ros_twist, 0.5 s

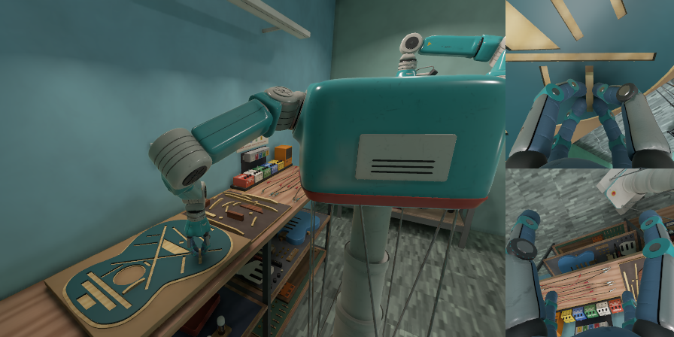R 371 -196 535, 0 0 -100, 0 100 0, 126, tips 0 -73 123, 72 0 123, 0 72 123, -72 0 123. L -16 536 69, 0 0 -100, 90 -43 0, 13, tips 0 13 123, 13 0 123, 0 -13 123, -13 0 123. Base. Camera -662 253 556, 95 14 -28, 14 -99 -2

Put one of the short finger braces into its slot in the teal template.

right_twist: {linear: {x: 0.000, y: 0.000, z: 0.000}, angular: {x: 0.00, y: 0.00, z: 0.00}}
right_gripper: {position: 0.126}
right_thumb: {thumb_x: 0.000, thumb_y: 0.000, thumb_z: 0.000}
right_index: {index_x: 0.000, index_y: 0.000, index_z: 0.000}
right_middle: {middle_x: 0.000, middle_y: 0.000, middle_z: 0.000}
right_ring: {ring_x: 0.000, ring_y: 0.000, ring_z: 0.000}
left_twist: {linear: {x: 0.002, y: 0.002, z: -0.027}, angular: {x: -0.02, y: 0.17, z: -0.03}}
left_gripper: {position: 0.000}
left_thumb: {thumb_x: 0.000, thumb_y: 0.000, thumb_z: 0.000}
left_index: {index_x: 0.000, index_y: 0.000, index_z: 0.000}
left_middle: {middle_x: 0.000, middle_y: 0.000, middle_z: 0.000}
left_ring: {ring_x: 0.000, ring_y: 0.000, ring_z: 0.000}
cmd_vel: {linear: {x: 0.000, y: 0.000}, angular: {z: 0.000}}
